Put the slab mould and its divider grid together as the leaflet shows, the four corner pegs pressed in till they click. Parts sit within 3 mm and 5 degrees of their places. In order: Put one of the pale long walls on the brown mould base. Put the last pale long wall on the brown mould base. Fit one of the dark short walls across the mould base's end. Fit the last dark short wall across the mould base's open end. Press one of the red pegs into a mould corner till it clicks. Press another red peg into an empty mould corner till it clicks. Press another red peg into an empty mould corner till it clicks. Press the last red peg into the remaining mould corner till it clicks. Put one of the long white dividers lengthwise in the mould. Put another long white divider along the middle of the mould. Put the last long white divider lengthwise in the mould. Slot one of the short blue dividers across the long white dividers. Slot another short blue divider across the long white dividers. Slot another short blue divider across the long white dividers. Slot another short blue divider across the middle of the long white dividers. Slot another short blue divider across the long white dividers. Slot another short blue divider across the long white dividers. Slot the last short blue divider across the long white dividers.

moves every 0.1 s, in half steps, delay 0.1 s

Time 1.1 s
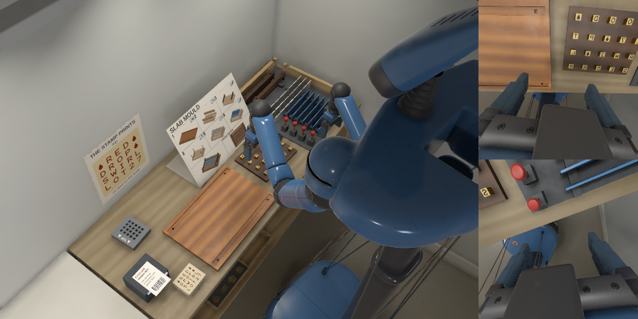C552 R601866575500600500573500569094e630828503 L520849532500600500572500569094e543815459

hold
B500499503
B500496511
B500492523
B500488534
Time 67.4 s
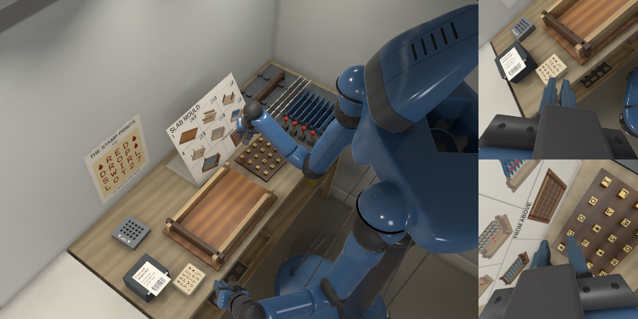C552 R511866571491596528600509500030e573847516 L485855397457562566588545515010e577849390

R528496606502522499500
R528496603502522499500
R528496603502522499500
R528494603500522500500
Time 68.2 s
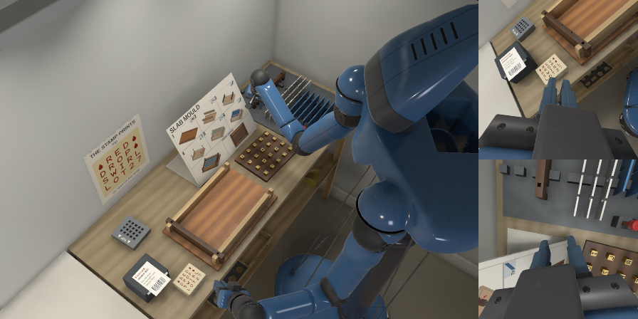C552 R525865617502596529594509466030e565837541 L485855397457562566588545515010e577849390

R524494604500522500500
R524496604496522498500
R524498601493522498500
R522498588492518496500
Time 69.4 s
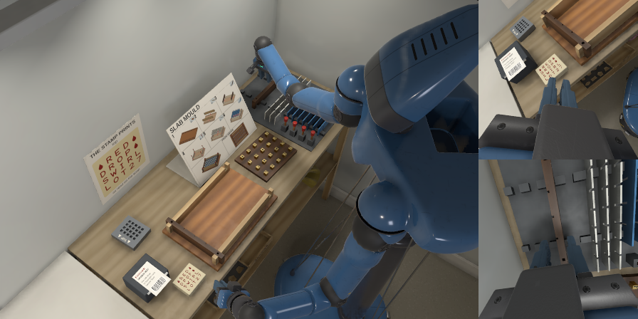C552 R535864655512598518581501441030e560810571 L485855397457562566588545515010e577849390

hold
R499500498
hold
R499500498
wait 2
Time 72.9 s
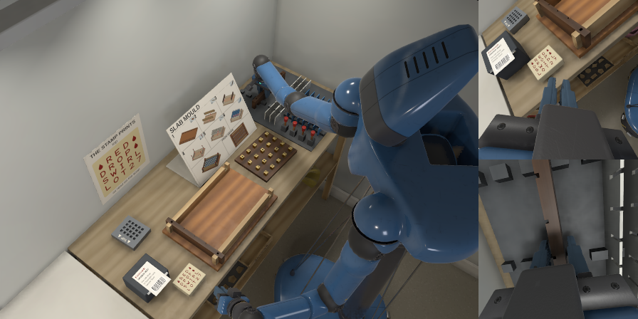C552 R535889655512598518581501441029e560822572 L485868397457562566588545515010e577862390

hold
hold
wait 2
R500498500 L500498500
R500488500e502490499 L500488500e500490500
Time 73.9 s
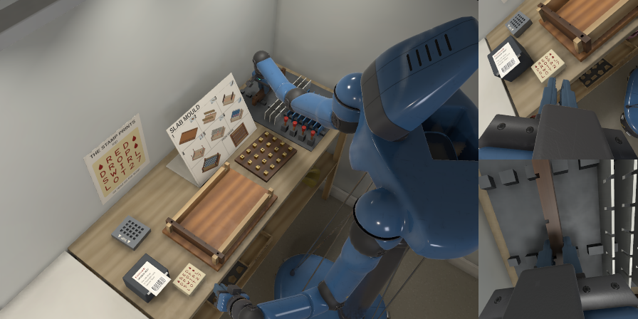C552 R535880655512598518581501441018e560815572 L485859398457562566588545515010e577854389

R500454500e500460500 L500456500e499460498
R500460500e500460500 L500462500e500460500
R500460500e500460500 L500460500e500460500
R500460500e500460500 L500460500e500460500
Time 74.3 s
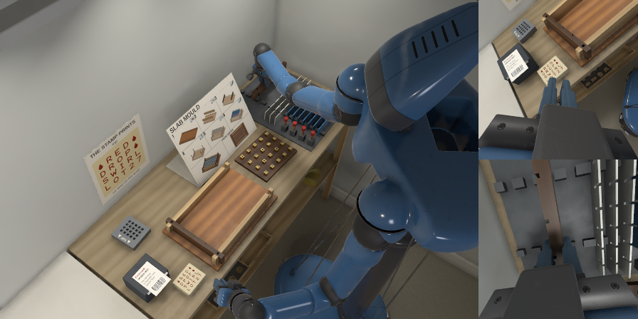C552 R535870655512598518581501441018e560806572 L485850398457562566588545515010e576845389

R500460500e500460500 L502460499e500460500
R500458500e500460500 L502460499e500460500
R502458499e500462500 L500462500e500460500
R502464499e500460500 L500466500e501460502
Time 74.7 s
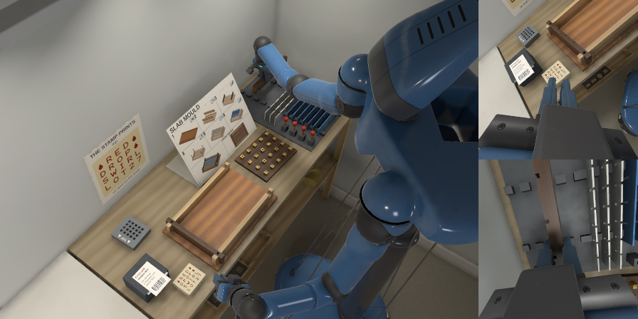C552 R535861655512598518581501441018e560797572 L485841398457562566588545515010e576836389

R500476500e500462500 L502476499e504464502
R500488500e498478501 Le504480502
L500498500
hold
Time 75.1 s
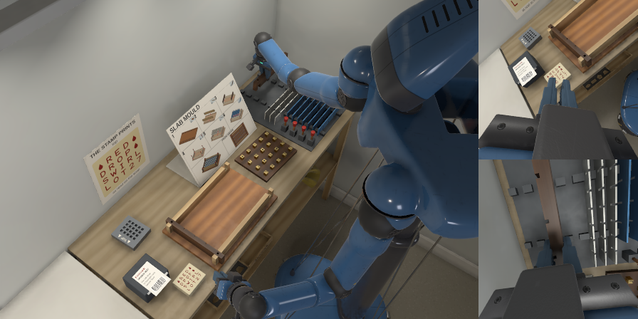C552 R535859655512598518581501441018e560792572 L485838398457562566588545515010e577832390

hold
hold
R502500480500494500500
R505502455500488500500
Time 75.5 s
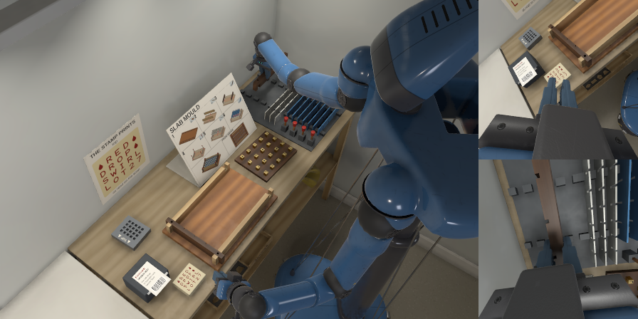C552 R535859653512598518582501443018e561795570 L485838398457562566588545515010e577832390

R508504430500482497500
R510502413500476497500
R511504402499472498500
R511506399497472497500
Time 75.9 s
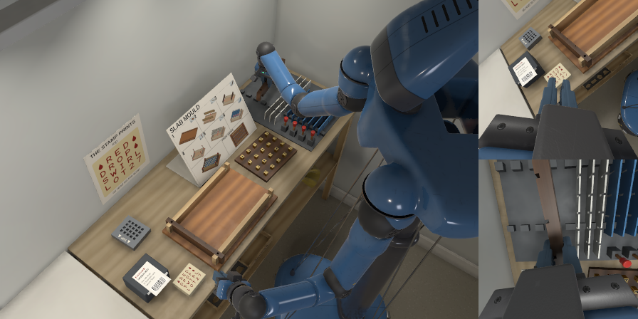C552 R536860635509598520591500458018e566813552 L485838398457562566588545515010e577832390

R513508398497472497500
R512508396497470497500
R512508396500470497500
R510508397500472497500
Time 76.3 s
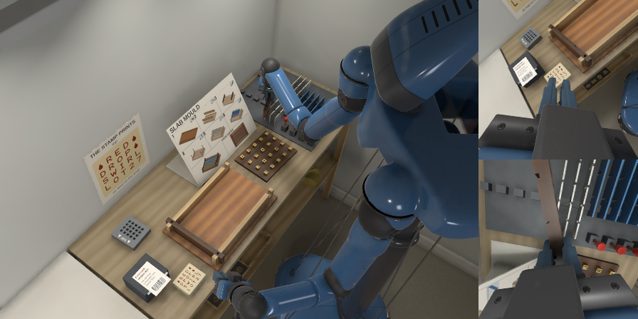C552 R538861612506597521598498479018e573825533 L485838398457562566588545515010e577832390

R506508395497470497500
R502506396497468497500
R496506396500468497500
R492508397500468497500
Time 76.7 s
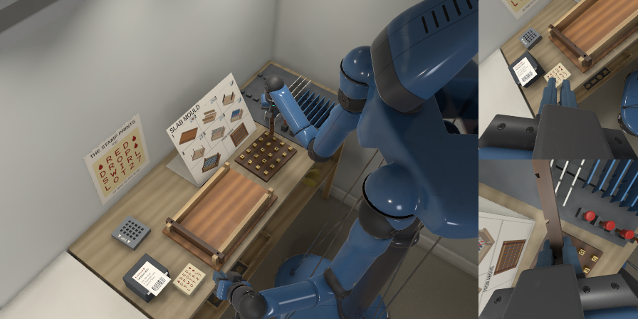C552 R538863589503597522600496503018e582831515 L485838398457562566588545515010e577832390

R484508397500466497500
R478506399499464498500
R475506402499464498500
R474506400500464497500
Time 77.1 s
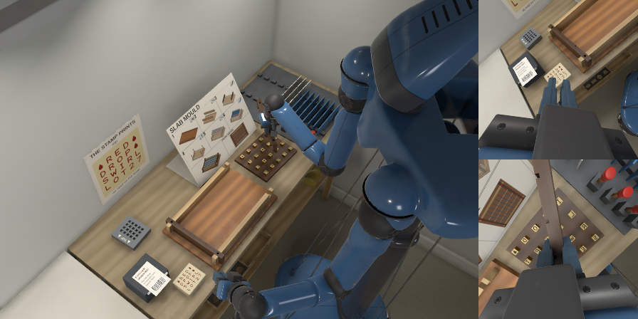C552 R535864569499597523596495526018e589832505 L485838398457562566588545515010e577832390

R472506402500464497500
R472508402500464497500
R474508400500464500500
R474506400500464500500
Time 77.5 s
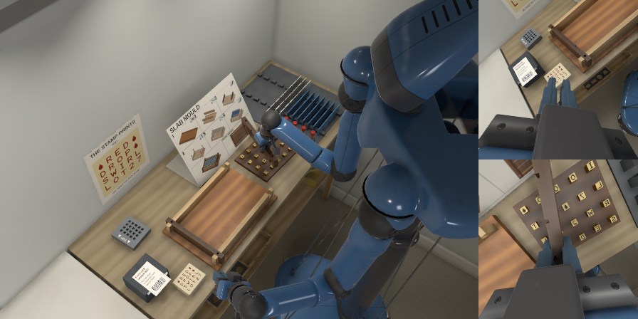C552 R528866545494597523584492554018e600832498 L485838398457562566588545515010e577832390

R472506402500464497500
R472506402500464497500
R475508408500468500500
R478510418500472500500
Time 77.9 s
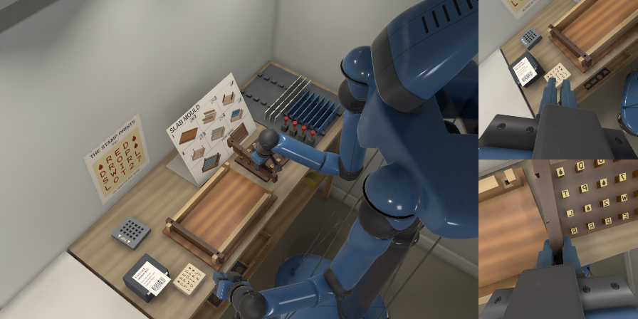C552 R522867523490597522567490574018e604831501 L485838398457562566588545515010e577832390

R484516441500480500500
R489520468498488501500
R494518487
R497508497500498500500
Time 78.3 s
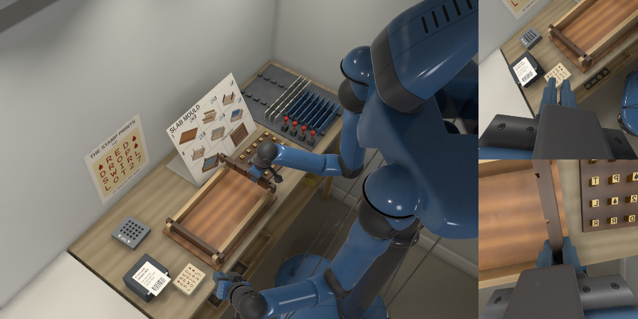C552 R519871515488597521559490580018e605831502 L485838398457562566588545515010e577832390

R500502500
hold
hold
R502502499
R502504499
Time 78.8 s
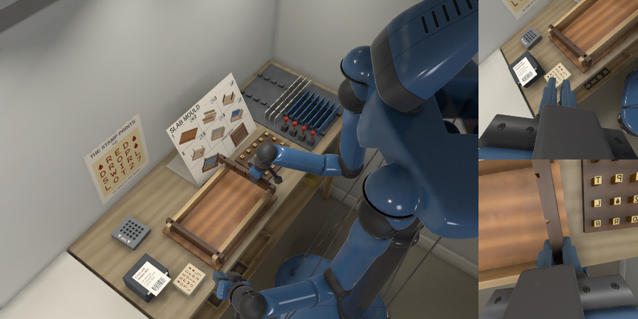C552 R519872515488597521558490581018e605831502 L485838398457562566588545515010e577832390

R500504500
R500506500
R499506498
R499504498
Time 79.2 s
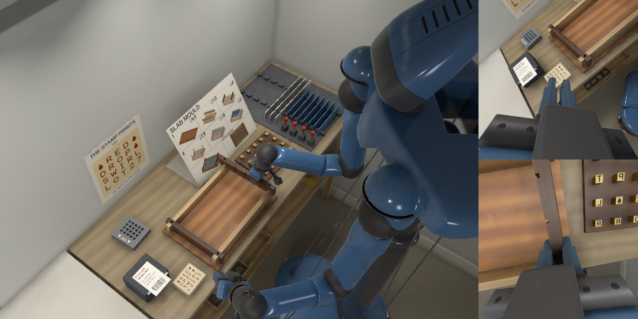C552 R519873515488597521558490581018e605831502 L485838398457562566588545515010e577832390

R500504500
R501504502
hold
R500500500
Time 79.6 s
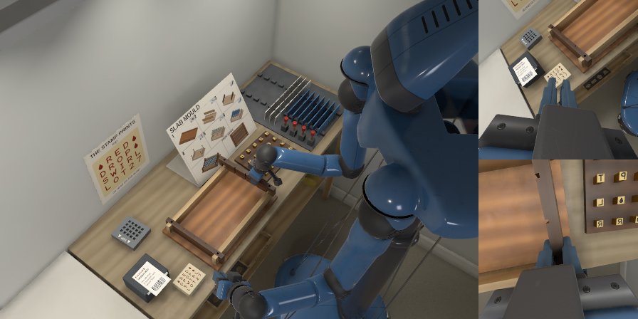C552 R519874515488597521558490581018e605831502 L485838398457562566588545515010e577832390

hold
hold
R502506499
R502514499
R500516500
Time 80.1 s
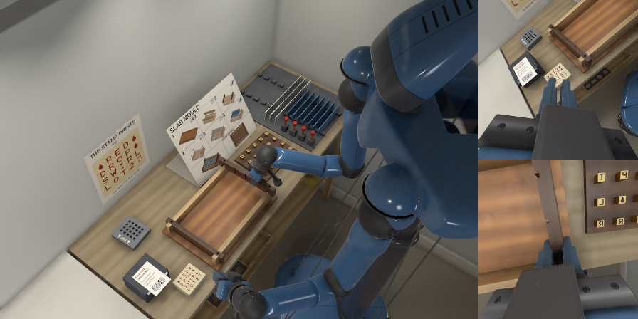C552 R520876515488597521558490581018e605831502 L485838398457562566588545515010e577832390

R500512500
R500510500
R500508500
R500504500
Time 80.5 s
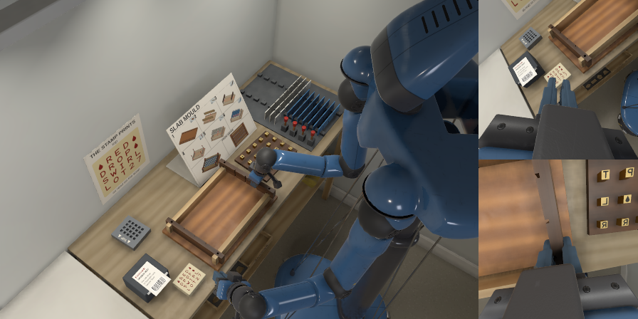C552 R519879515488597521558490581018e606831502 L485838398457562566588545515010e577832390

R499502498
R497502497
R497502497500500503500
R497502497
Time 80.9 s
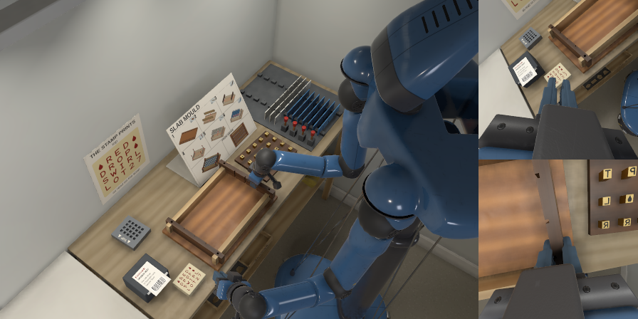C552 R519879514488597521559490580018e606831502 L485838398457562566588545515010e577832390

R499500496497500503500
R497500497494498505500
R499502498491498508500
R500504500491498508500
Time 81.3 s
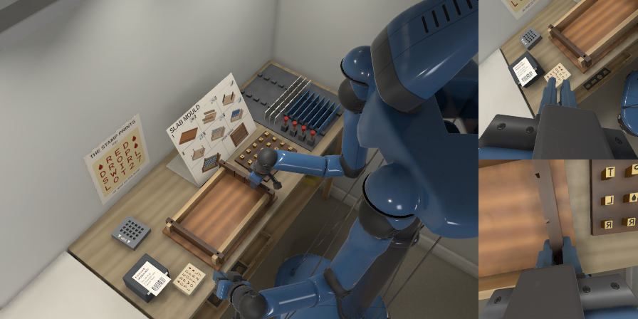C552 R519880514484597517559496580018e608831502 L485838398457562566588545515010e577832390

R500504500492498506500
R500502500
hold
hold
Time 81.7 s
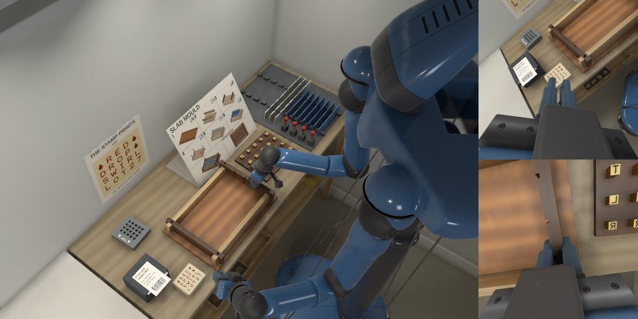C552 R519881514481597513559500581018e609831501 L485838397457562566588545515010e577832390

R502512499
R502524499
R499520498
R499510498
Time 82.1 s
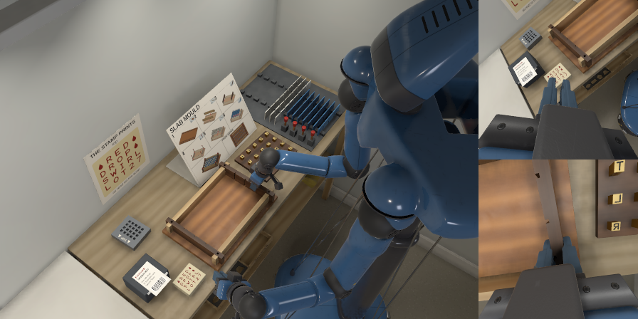C552 R519885514482597513559500581018e610831501 L485838398457562566588545515010e577832390

R500504500498498501500
hold
hold
R502502499500500500514
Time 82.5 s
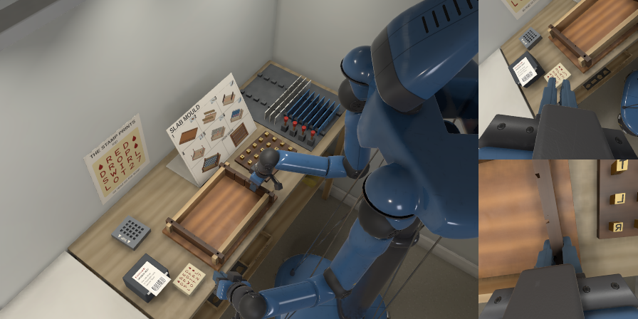C552 R519885514482598512559501580018e609831501 L485838398457562566588545515010e577832390

hold
hold
hold
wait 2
R500496500
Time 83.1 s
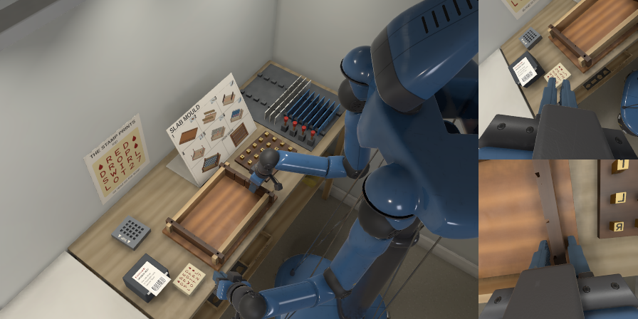C552 R519885514481597512559501581032e610831501 L485838398457562566588545515010e577832390

R500476500
R501452504
R504434517
R509432537
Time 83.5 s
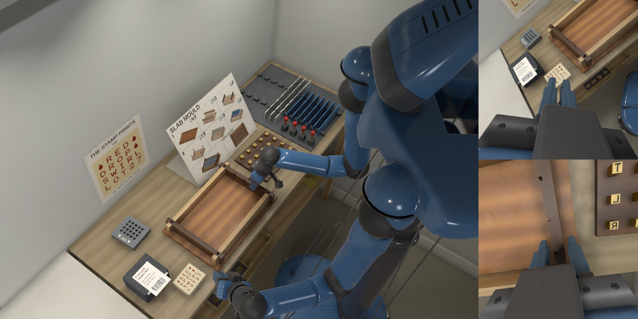C552 R519878515481597512559501581032e609831501 L485838398457562566588545515010e577832390

R517452566503500500500
R524476591
R529488600
R527490601501500502500
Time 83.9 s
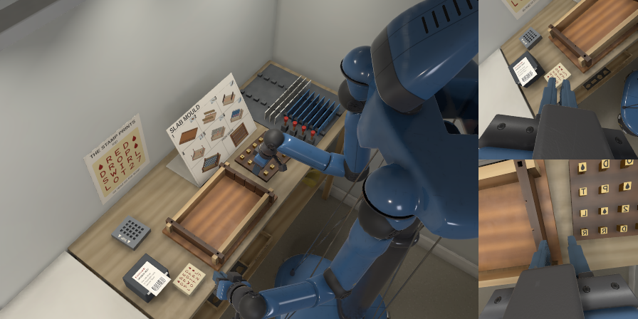C552 R524869530481597513559501581032e607831495 L485838397457562566588545515010e577832390

R527490601 L500500500
R528492603
R533492602
R537490601503500500500
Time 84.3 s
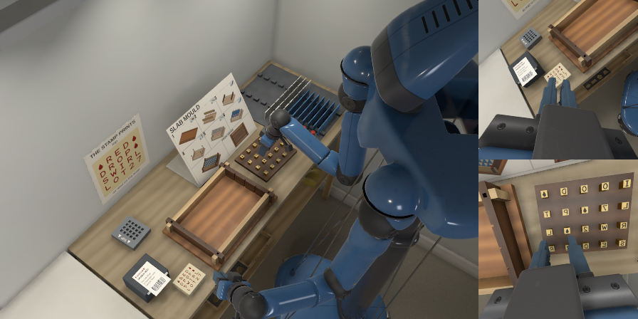C552 R531867553480597513559502581032e599832495 L485838397457562566588545515010e577832390

R540490598
R545490595
R549490594503502500500
R549490594
